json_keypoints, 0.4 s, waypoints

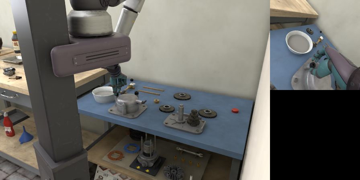R 352 297 91, 0 0 -100, 79 61 0, 27, tips 14 25 124, 24 68 126, 7 68 125, -10 40 66, -22 39 60. Base. Camera -314 -638 572, 60 70 -38, 76 -65 -1
{"arm": {"points": [351.3, 297.1, 211.5, 332.9, 282.7, 91.4, 370.2, 311.8, 91.5], "thumb": [14.4, 25.2, 124.4], "index": [23.5, 67.5, 125.6], "middle": [6.6, 67.6, 125.1], "ring": [-10.0, 40.0, 66.2], "little": [-21.6, 39.2, 59.5]}, "base": [0.0, 0.0, 0.000]}

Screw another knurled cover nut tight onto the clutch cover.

{"arm": {"points": [351.2, 295.5, 212.2, 349.1, 271.9, 92.2, 352.4, 319.3, 92.2], "thumb": [14.5, 25.3, 124.4], "index": [23.5, 67.7, 125.7], "middle": [6.6, 67.6, 125.2], "ring": [-10.1, 40.0, 66.3], "little": [-21.0, 39.1, 58.9]}, "base": [0.1, 0.0, 0.000]}
